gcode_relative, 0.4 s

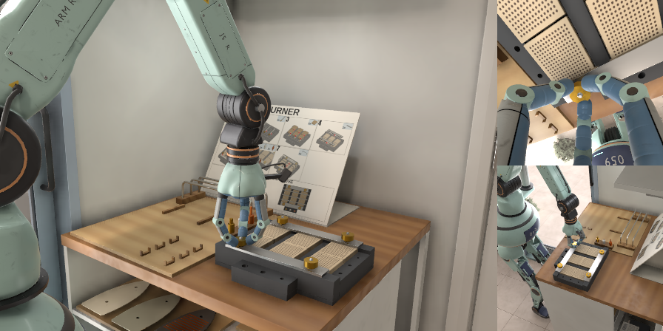R 399 -74 66, 0 1 -100, -85 -52 -1, 17, tips 0 -17 145, 16 1 145, -12 13 145. Base. Camera -246 -577 405, 77 59 -24, 61 -79 2

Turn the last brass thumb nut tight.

G91 G1 X0.0 Y0.0 Z0.0 A-0.3 B0.1 C-10.0 S18.7
M100 (thumb) 0.0 -14.6 6.5
M100 (index) 23.7 -3.0 8.8
M100 (middle) -12.5 23.9 10.9
